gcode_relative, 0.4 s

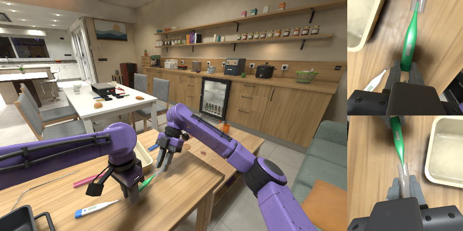R 530 -170 39, -25 46 -85, 88 48 0, 20. L 461 -44 35, 2 -4 -100, -88 -47 0, 20. Base. Camera 135 -39 433, 83 -38 -40, -42 -91 0

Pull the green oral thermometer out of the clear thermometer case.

T1 G91 G1 X-0.4 Y-0.2 Z-15.9 A0.0 B0.0 C0.0 S14.8
T2 G91 G1 X-16.6 Y30.0 Z-15.1 A0.0 B0.0 C0.0 S14.3
